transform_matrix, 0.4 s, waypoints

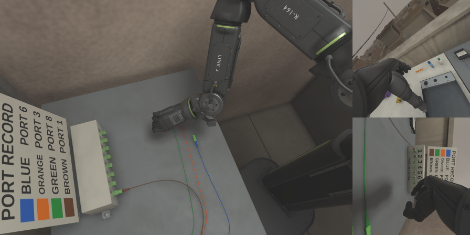R 328 -510 82, 13 -66 -74, 99 13 6, 9, tips 14 24 91, 14 55 91, 5 36 62, -8 33 56, -18 33 50. L 508 91 475, 0 0 -100, -100 0 0, 81, tips 13 10 103, 18 -89 104, 3 -90 105, -11 -90 102, -24 -88 86. Base. Camera 495 -247 744, -30 -32 -90, -79 62 4
right matrix: -0.058 0.990 0.131 0.328 0.738 0.131 -0.662 -0.510 -0.672 0.059 -0.738 0.082; gripper: 0.009; thumb: 0.014 0.024 0.091; index: 0.014 0.055 0.091; middle: 0.005 0.036 0.062; ring: -0.008 0.033 0.056; little: -0.018 0.033 0.050
left matrix: 0.000 -1.000 -0.002 0.508 -1.000 0.000 0.002 0.091 -0.002 0.002 -1.000 0.475; gripper: 0.081; thumb: 0.013 0.010 0.103; index: 0.018 -0.089 0.104; middle: 0.003 -0.090 0.105; ring: -0.011 -0.090 0.102; little: -0.024 -0.088 0.086
base: 0.000 0.000 0.000

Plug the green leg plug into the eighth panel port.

right matrix: 0.267 0.945 -0.188 0.267 0.682 -0.324 -0.656 -0.544 -0.681 0.047 -0.731 0.039; ring: -0.009 0.034 0.055
